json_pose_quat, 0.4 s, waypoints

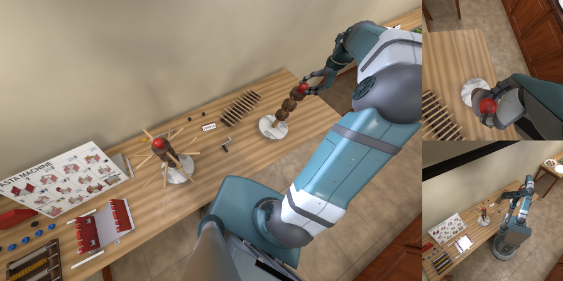R 650 42 1236, 5 60 -80, -5 -80 -60, 33, tips 15 21 124, 24 68 125, 6 70 125. Base. Camera -6 201 1737, 38 19 -90, 45 -89 0
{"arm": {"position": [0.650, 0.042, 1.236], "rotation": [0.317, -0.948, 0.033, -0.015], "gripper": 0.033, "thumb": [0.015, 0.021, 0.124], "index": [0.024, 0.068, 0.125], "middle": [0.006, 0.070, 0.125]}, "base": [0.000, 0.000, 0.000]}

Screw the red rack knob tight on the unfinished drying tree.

{"arm": {"position": [0.649, 0.044, 1.235], "rotation": [0.289, -0.864, 0.391, -0.132], "gripper": 0.018, "thumb": [0.016, 0.032, 0.122], "index": [0.024, 0.065, 0.124], "middle": [0.006, 0.066, 0.124]}}
